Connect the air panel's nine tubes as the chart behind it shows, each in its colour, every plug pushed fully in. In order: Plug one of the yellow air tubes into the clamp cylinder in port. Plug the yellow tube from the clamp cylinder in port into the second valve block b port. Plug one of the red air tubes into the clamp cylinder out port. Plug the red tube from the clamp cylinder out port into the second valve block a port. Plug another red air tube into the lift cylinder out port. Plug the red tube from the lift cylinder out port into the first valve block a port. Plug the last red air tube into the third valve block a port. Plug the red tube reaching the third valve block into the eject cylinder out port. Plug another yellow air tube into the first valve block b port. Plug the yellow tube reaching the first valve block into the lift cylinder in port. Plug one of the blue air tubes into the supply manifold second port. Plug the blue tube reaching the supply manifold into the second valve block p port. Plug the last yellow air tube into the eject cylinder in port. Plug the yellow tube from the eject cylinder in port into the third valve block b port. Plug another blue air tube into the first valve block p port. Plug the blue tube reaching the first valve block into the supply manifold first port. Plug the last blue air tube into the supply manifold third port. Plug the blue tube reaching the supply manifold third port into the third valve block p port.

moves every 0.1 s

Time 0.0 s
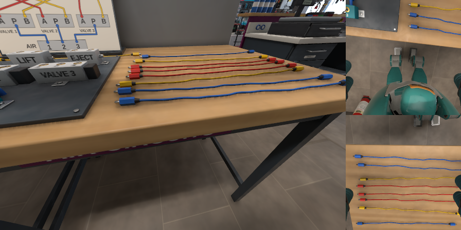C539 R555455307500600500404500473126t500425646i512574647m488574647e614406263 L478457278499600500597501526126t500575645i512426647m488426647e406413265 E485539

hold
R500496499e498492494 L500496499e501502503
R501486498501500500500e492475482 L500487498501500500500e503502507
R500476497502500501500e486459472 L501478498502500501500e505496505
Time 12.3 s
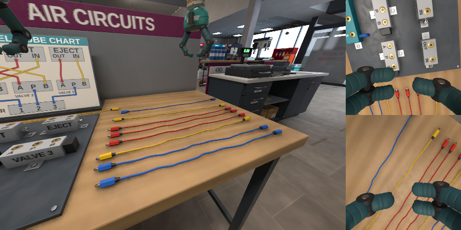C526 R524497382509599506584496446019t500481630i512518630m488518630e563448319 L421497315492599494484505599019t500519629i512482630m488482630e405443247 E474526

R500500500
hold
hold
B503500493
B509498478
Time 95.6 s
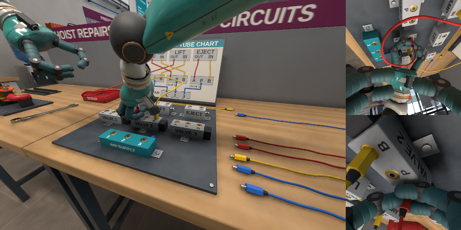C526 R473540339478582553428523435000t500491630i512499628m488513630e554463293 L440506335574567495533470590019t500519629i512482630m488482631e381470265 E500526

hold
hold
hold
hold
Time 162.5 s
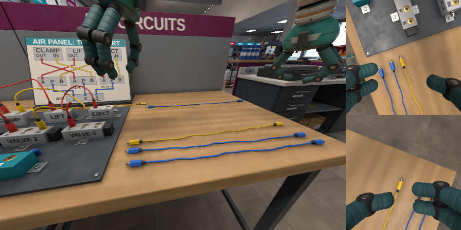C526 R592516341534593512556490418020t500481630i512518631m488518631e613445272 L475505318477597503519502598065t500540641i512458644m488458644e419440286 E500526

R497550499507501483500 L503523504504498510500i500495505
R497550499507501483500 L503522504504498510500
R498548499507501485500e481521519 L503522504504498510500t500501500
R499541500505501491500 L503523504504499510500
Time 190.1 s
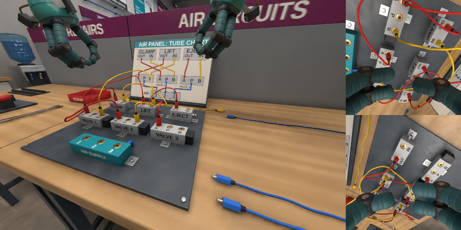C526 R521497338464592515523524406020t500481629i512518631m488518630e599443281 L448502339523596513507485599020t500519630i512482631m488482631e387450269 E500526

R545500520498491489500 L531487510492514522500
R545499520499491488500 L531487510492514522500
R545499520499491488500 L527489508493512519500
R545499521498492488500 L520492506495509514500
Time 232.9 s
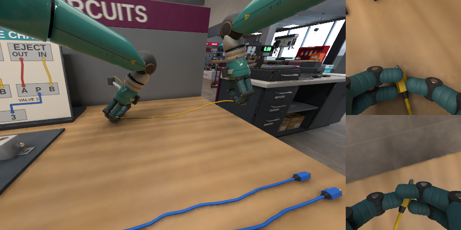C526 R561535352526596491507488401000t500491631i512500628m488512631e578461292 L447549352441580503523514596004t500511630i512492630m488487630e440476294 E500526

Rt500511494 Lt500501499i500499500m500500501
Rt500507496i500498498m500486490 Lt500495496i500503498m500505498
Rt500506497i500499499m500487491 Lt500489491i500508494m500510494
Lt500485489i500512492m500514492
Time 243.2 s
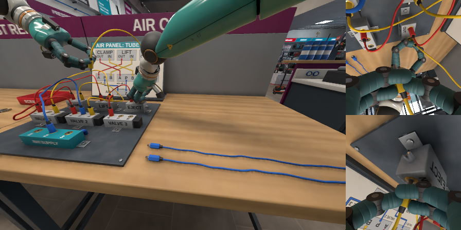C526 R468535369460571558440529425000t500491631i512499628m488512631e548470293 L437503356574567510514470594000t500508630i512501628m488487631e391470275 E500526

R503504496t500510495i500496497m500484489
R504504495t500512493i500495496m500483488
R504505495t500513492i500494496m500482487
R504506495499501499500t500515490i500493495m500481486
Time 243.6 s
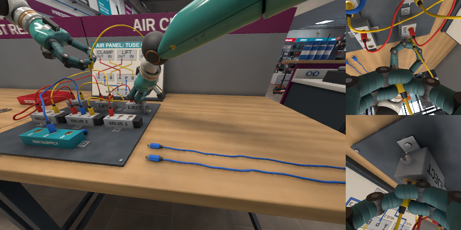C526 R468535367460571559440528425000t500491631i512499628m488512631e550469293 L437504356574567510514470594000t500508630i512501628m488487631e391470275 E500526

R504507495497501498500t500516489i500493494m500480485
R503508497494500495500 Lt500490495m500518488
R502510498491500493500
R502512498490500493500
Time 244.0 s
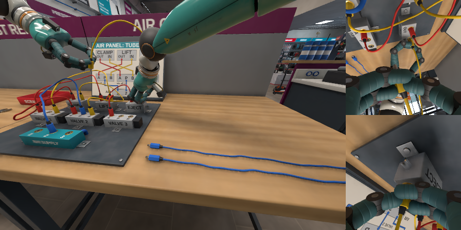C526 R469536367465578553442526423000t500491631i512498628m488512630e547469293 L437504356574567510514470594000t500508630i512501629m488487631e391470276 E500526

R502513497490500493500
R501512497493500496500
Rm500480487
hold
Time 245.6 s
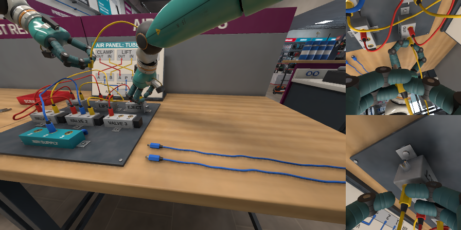C526 R469536367469583546443523421016t500482631i512510629m488520631e542470292 L437503356574567510514469594000t500508630i512500629m488487631e391470275 E500526

R502488496501500501500m500498500 L502502499500498500500i500501498
R504481494501500501500i500504501 L506502496499496501500t500494497i500502498m500515490
R505475491 L514502490499491501500t500492496i500504497m500516489
R507473489 L523502485499485501500t500495497i500502498m500514490
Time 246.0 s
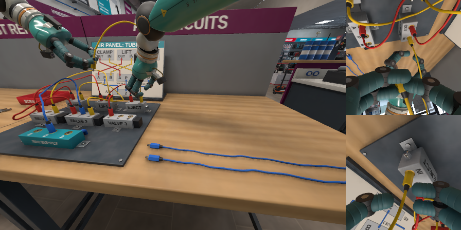C526 R471526364468582548443524422020t500481629i512518630m488518631e548463293 L441504353571568517505471595000t500508631i512500629m488487631e387470271 E500526

R507469489 L529503480499481501500
R507465489 L534503477499479502500t500493496i500503497m500515489
R508465487500499501500 L537505476499478501500t500490495i500504497m500517489e486477481
R510473483501495501500 L535506478498479501500t500488494i500506496m500518488e493477489
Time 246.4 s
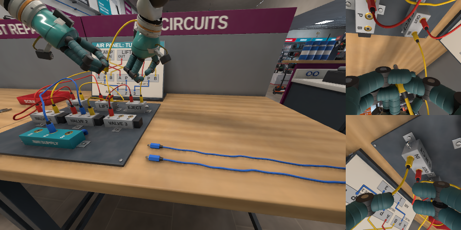C526 R475512359467581548444524421020t500481629i512518630m488518631e556452293 L456505344560570538475471592000t500509630i512500628m488488631e378464261 E500526

R511480479501492502500e529481497 L531508480498482501500t500487492i500507495m500519486
R515488473501489503500 L527517485499485500500
R520492464503484504500 L521528492499489499500t500490494i500504496m500517488
R524499457504480505500 L515540499499494500500
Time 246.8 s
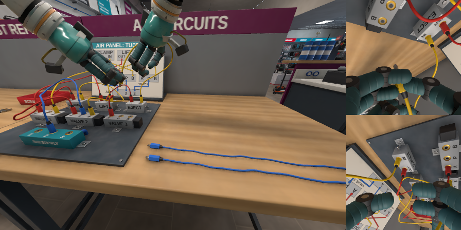C526 R482506345454577544459525412020t500481629i512518630m488518631e573446291 L466515339552571548458472586000t500509631i512501628m488488631e379461262 E500526

R525499454504479506500 L509545503
R524500455504479506500e553503483 L504541504
R523500455504479506500e548503480 L501534502
R520500461503481505500 L500523501
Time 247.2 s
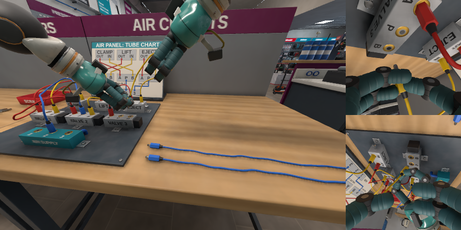C526 R492505324436570532485529406020t500481629i512518630m488518631e597447283 L468531340551571549457472586000t500509631i512501628m488488631e381470266 E500526

R515500472503486504500 L500512501
R509501484501492502500 L500507500
R503501493500496501500
hold
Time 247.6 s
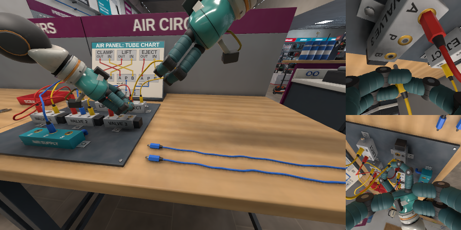C526 R495505318430567526494531405020t500481629i512518630m488518631e605448279 L468533341551571549457472586000t500509631i512501628m488488631e382473266 E500526

hold
hold
hold
hold
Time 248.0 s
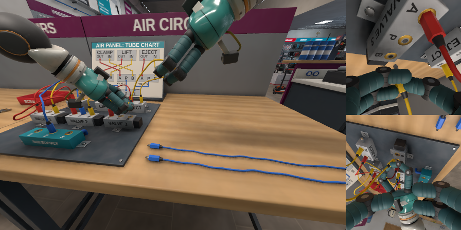C526 R495505318430567526494531405020t500481629i512518630m488518631e605449279 L468533340551571549457472586000t500509631i512501628m488488631e382473266 E500526

R500502501
hold
R500501500
hold
hold
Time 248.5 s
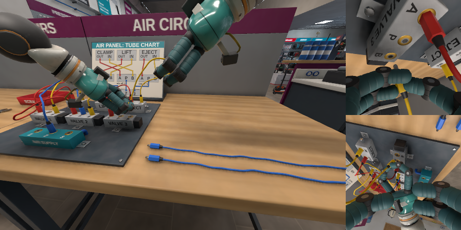C526 R495506318430567526494531405020t500481629i512518630m488518631e605449279 L468533341551571549457472586000t500509631i512501628m488488631e382473266 E500526

L501504500
L502507499
L502509499
L502507499500500499500
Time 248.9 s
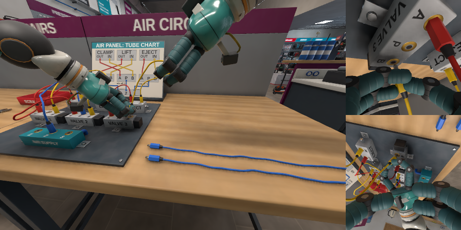C526 R495506318430567526494531405020t500481629i512518630m488518631e605449279 L468536340551571549457472586000t500509631i512501628m488488631e382474266 E500526

L501506500e501501502
L500506500
L498505499
L497504497t500488493i500505496m500518488
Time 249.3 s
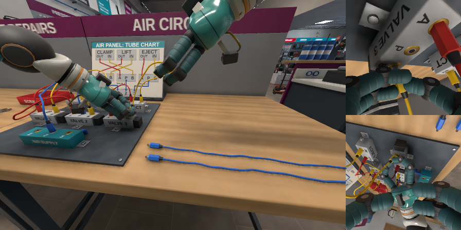C526 R495505318430567526494531405020t500481629i512518630m488518631e605449279 L469537340552570549457472586000t500509631i512501628m488488631e382474267 E500526

L496505496t500486492i500507495m500519487
L495505496t500485490i500508494m500520486
L494505496
L494505496
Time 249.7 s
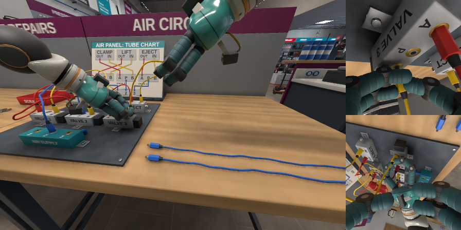C526 R495506318430567526494531405020t500481629i512518630m488518631e605449279 L468537339552570549457472586000t500509631i512501628m488488631e381474266 E500526

L494507496497499503500
L494508496495499505500
L495510496494500506500
L495511496493500507500
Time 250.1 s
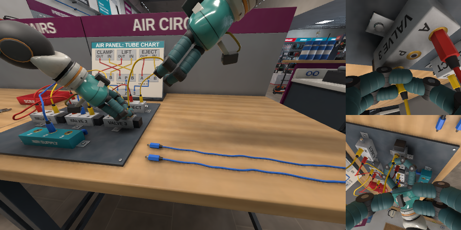C526 R495506318430567526494531405020t500481629i512518630m488518631e605449279 L467538339549574547458473587000t500509631i512501628m488488631e382473267 E500526

L496513496491500508500
L496513497491500508500
L497512497494500506500
hold
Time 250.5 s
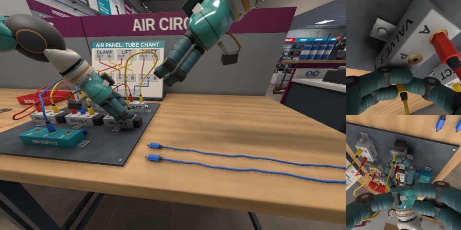C526 R495506318430567526494531405020t500481629i512518630m488518631e605449279 L467539339542582540460477589000t500509631i512502628m488487631e385471270 E500526

hold
hold
hold
hold
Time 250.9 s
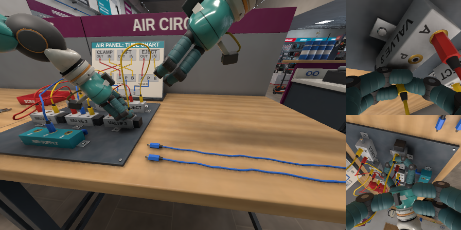C526 R495506318430567526494531405020t500481629i512518630m488518631e605449279 L467539339542582540460477589000t500509631i512502628m488487631e385471270 E500526

hold
hold
hold
hold
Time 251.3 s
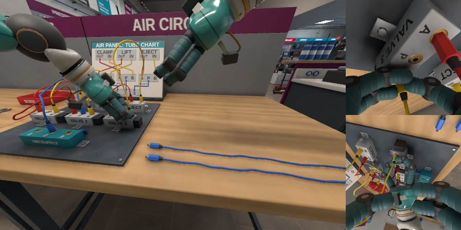C526 R495506318430567526494531405020t500481629i512518630m488518631e605449279 L467539339542582540460477589000t500509631i512502628m488487631e385471270 E500526

hold
hold
hold
hold
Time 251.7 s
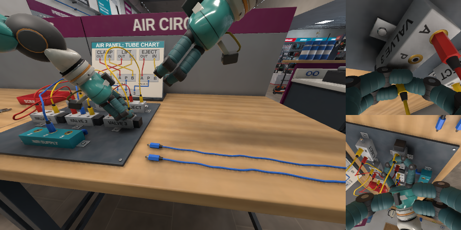C526 R495505318430567526494531405020t500481629i512518630m488518631e605449279 L467539339542582540460477589000t500509631i512502628m488487631e385471270 E500526

hold
hold
hold
hold
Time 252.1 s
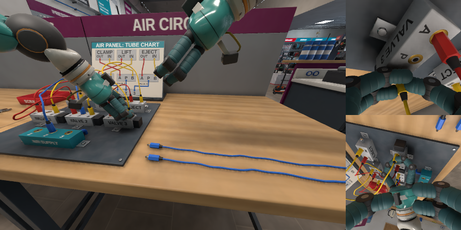C526 R495505318430567526494531405020t500481629i512518630m488518631e605449279 L467539339542582540460477589000t500509631i512502628m488487631e385471270 E500526

hold
hold
hold
Rt500494500i500506500m500506500 L497507498t500489493i500505496m500514492
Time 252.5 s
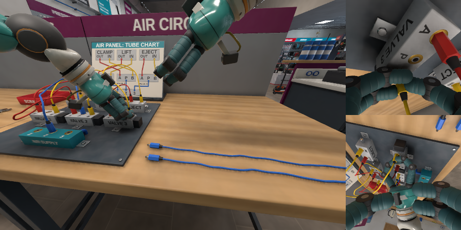C526 R495505318430567526494531405021t500480629i512518630m488518631e605449279 L467539339542582540460477589000t500509631i512502628m488487631e385471270 E500526

Rt500486502i500514501m500514501 L497505498t500497498i500501499m500504498
Rt500483507i500522512m500522512 L498503499t500501500i500499500m500499500
Rt500481515i500521516m500521516 L499501500t500503500i500497500m500498500
Rt500486513 L500499501t500504500i500496500m500497500
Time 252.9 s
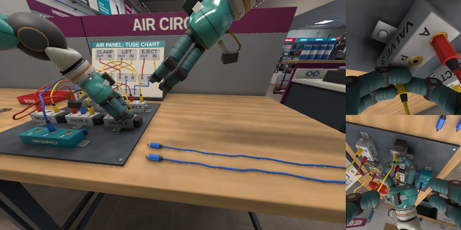C526 R495505318430567526494531405066t500459641i512542644m488542644e605449279 L467539338541583539460478589002t500512631i512500628m488485631e386471271 E500526

R500499500 L501497501t500505500i500492500m500495499
R502493500 L501496501t500507499i500484501m500490499
R505486500499500498500 L500494499501500499500i500486502m500494500
R516483499499498495500 L498488497i500490502m500499500
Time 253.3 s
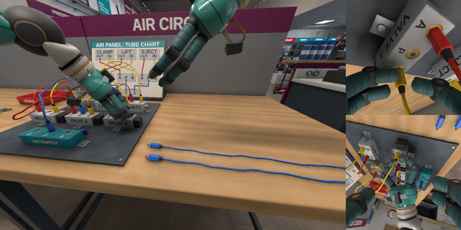C526 R497501318432569525496530405073t500455645i512545647m488545647e606447278 L467536338541582540460477589020t500519630i512486630m488478631e386470270 E500526

R529484498499497493500 L495482494i500495501m500504500
R541490497498496490500 L492473492e491481490
R547495496497495487500 L490468490e489478487
R550498496497495486500 L490461490e489477485
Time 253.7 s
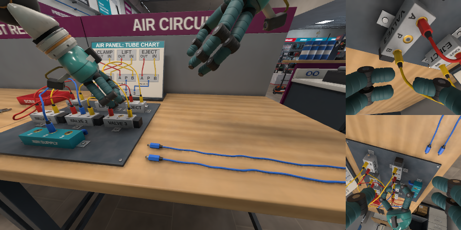C526 R516497317443580519506528404073t500455645i512544647m488545647e613443270 L463524335541582540460477589020t500519630i512482630m488482630e382463266 E500526

R551500497497495487500 L491458489499501500500e491478486
R551499497497494487500 L497461487498505504500e497479493
R551500496497494486500 L505469484496509509500
R551499497498495486500 L513476482494514513500
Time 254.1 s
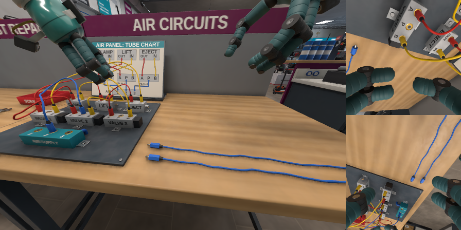C526 R536497316456589513518523404073t500455645i512544647m488545647e621441262 L462509330539585535468477592020t500519630i512482630m488482630e380454263 E500526

R551499497497495486500e509492484 L519483480493518516500
R551499497497495486500 L521488479492519518500
R550499497498495486500 L521488479492520519500
R551500497498495486500 L522488478492520519500
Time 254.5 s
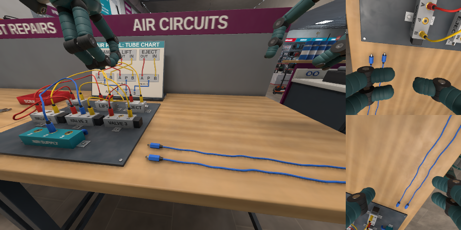C526 R558497314474596508529515406073t500455645i512544647m488545647e625439255 L470503320522596516500483599020t500519630i512482630m488482630e392448273 E500526

R551499497497495486500 L523488478492519519500
R551499496497495486500 L522489479492519518500
R550500496498495486500 L519490481493518517500
R549500497498496486500 L514493485495513513500
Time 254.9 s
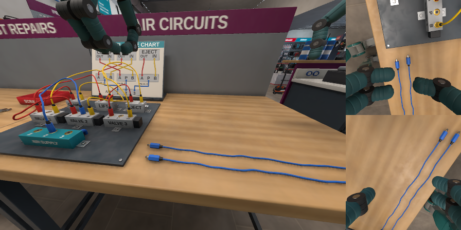C526 R584496313496600503540504408073t500455645i512544647m488545647e628439249 L479497310495600502533500594020t500519630i512482630m488482630e410442283 E500526

R546499497498496487500 L510495490497508508500
R536500497498496489500e503498493 L504498495498504504500
R525500498498497492500e502497494
R512499499
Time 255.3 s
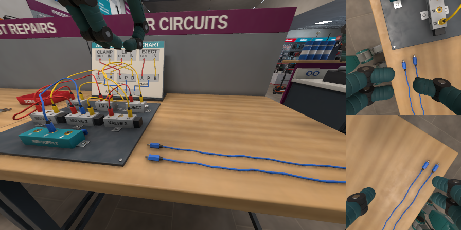C526 R598496312509600501544496410073t500455645i512544647m488545647e630439246 L481496308489599500538505592020t500519630i512482630m488482630e416440285 E500526

hold
R500501500
hold
B500500499
B498503489
B494509472
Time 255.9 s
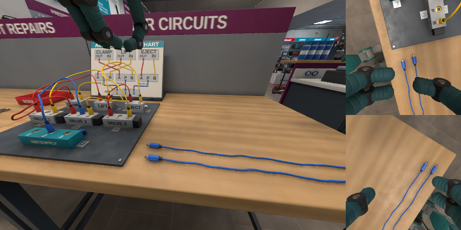C526 R599496311510599500544496410073t500455645i512544647m488545647e630439245 L481496308489599500538504592020t500519630i512482630m488482630e416440285 E500526

B490515456
B487518447
B487518447
B490514456
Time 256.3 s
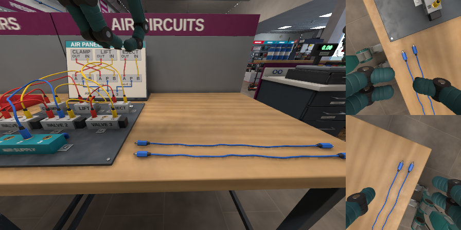C526 R599496311510599501544496410073t500455645i512544647m488545647e630439246 L481496308489599500538504592020t500519630i512482630m488482630e416440285 E500526

B494509473
hold
hold
L501500501
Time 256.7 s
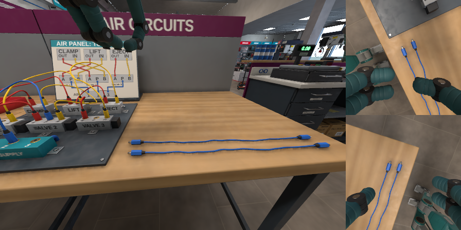C526 R599496311510599501544496410073t500455645i512544647m488545647e630439246 L481496308489599500538504592020t500519630i512482630m488482630e416440285 E500526

hold
hold
hold
hold
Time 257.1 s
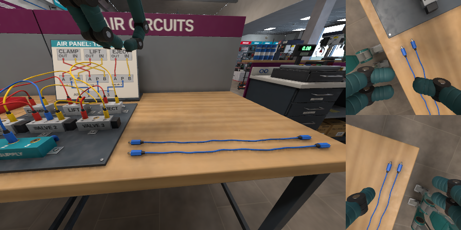C526 R599496311510599500544496410073t500455645i512544647m488545647e630439246 L481496308489599500538504592020t500519630i512482630m488482630e416440285 E500526

hold
R498508503502500497500 L500507503502499503500t500506500i500493500m500494500
R496516506504501494500 L500515505504499506500t500515502i500485502m500485502
R495521508506501492500 L500521507505499508500t500517508i500478513m500478513
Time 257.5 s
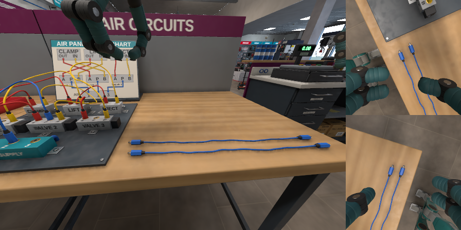C526 R598500313516599504543497410073t500455645i512544647m488545647e630439247 L481500309484599503537503593039t500529631i512473632m488473632e418441286 E500526

R495522509507502491500 L500523508505498509500t500519515i500483515m500483515
R494524509507502491500 L501524508506498510500m500491510
R494524509506501491500 L501523508506498510500i500495505m500495505
R494524509507501490500 L500523508506498510500i500497502m500497502
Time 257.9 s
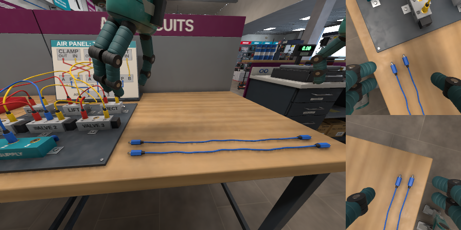C526 R596511317530595514541500409073t500455645i512544647m488545647e627442253 L481510313469594511534500594070t500545646i512457646m488457646e425444289 E500526

R495524510507502490500 L500524508506498510500
R495524509507502491500 L500524508506499509500t500501500
R494525509507501491500e488508520 L500524508506499509500
R494524509507501491500 L500524509506498510500
